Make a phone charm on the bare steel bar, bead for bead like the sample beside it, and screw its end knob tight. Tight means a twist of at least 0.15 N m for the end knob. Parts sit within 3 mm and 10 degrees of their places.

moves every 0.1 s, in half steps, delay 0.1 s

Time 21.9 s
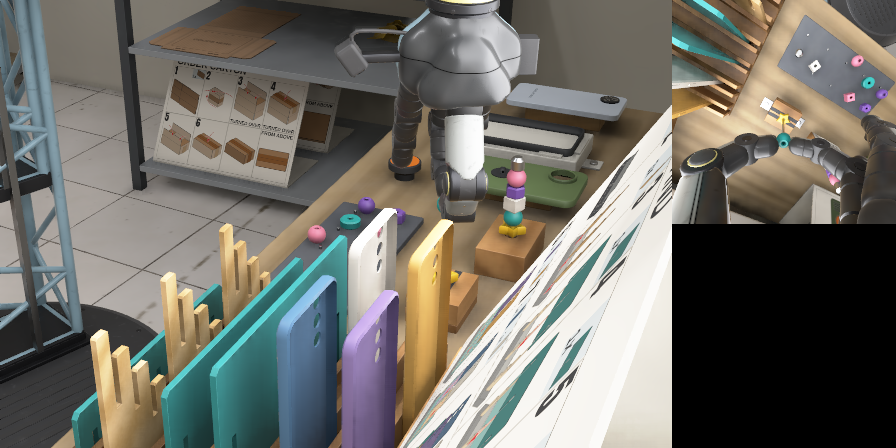C526 R526599460500600500494500600011t500481658i530606670m500516660r470608670e446454492

R500542500
R499544502
R499544502
R500540500
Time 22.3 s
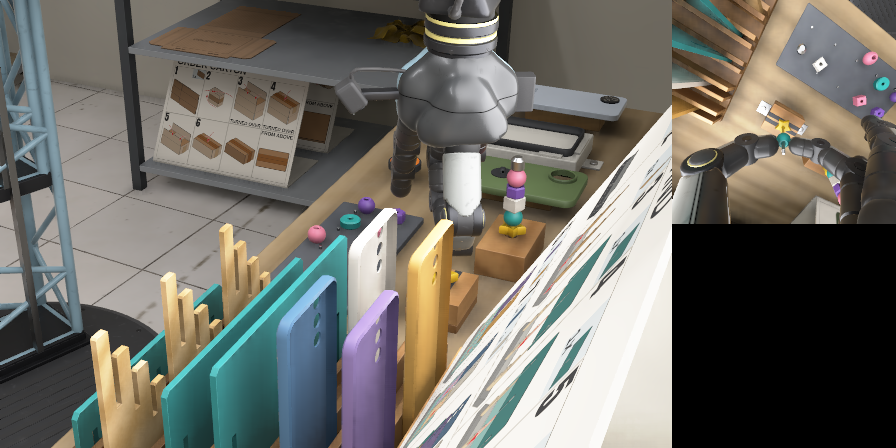C526 R526608460500600500494500600011t500481658i530606670m500516660r470608670e449459490

R500528500
R500514500
hold
hold
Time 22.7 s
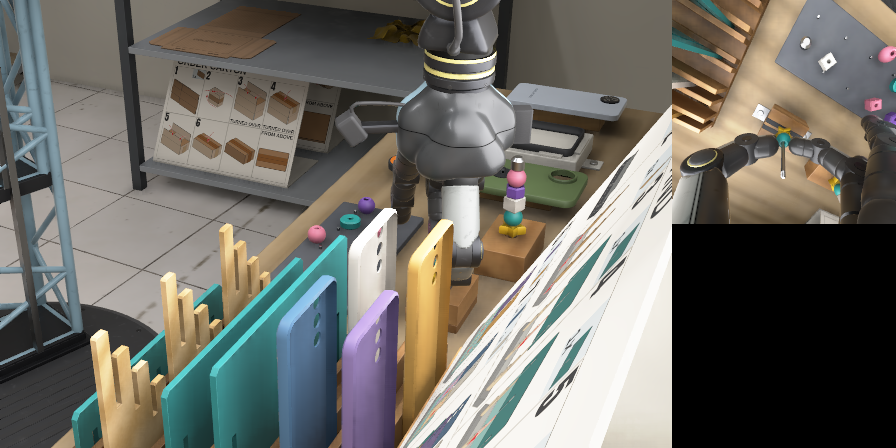C526 R526614460500600500494500600011t500481658i530606670m500516660r470608670e451463489

hold
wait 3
R500500500500498500500t500502499m500497499r500505497
R500500500500496500500t500501500m500499500r500502499
Rt500499500m500501500r500499500
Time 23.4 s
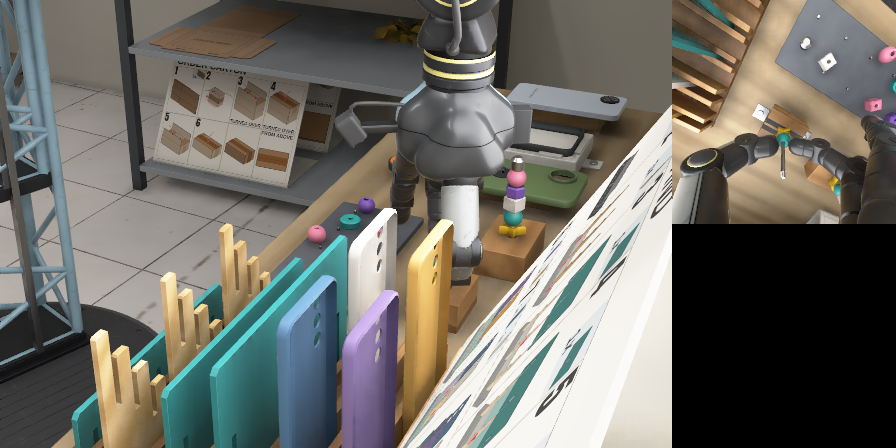C526 R526614460500600500494500600011t500481658i530606670m500516660r470609670e451463489

R500496500r500498501
R500482500500502500500t500498500m500501500r500498501
R500464500500504500500m500502500r500497502
R500438500t500497500i500509494m500504500r500507495
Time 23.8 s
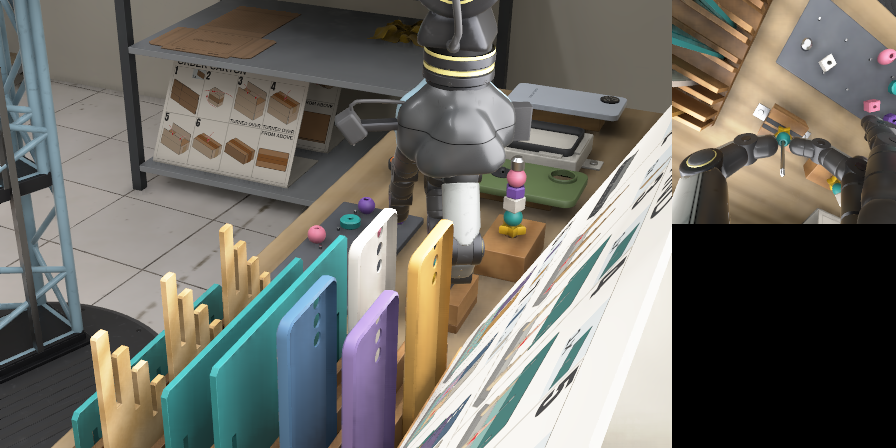C526 R526613460500600500493500600013t500480658i530606670m500517660r470608670e450462489

R494424504500496500500i500513491r500513490
R462448518500476500500i500515490r500514490
R425490532502454501500r500510492
R409526539502436501500i500506495r500506495
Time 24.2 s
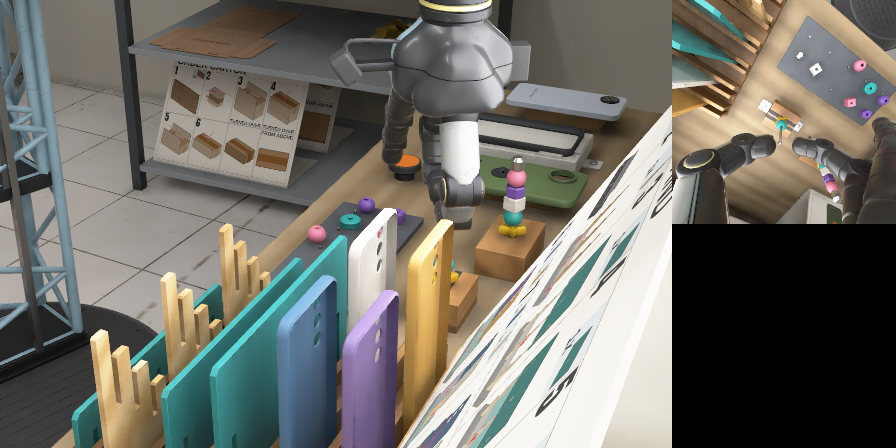C526 R523600462500600499487501599019t500478658i530618662m500520660r470618663e444453492

R413540538502430501500
R431546533502440501500i500502498r500502498
R448544525502456501500
R467538516502472501500i500501499r500501499
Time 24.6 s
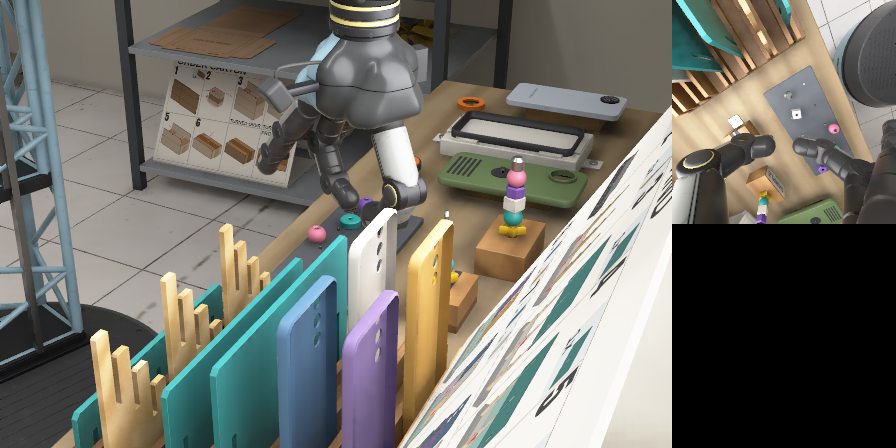C526 R505607470500600500443500582020t500477658i530624658m500521660r470624658e434450488

R483530510500484500500
R495516502
R497504501
hold
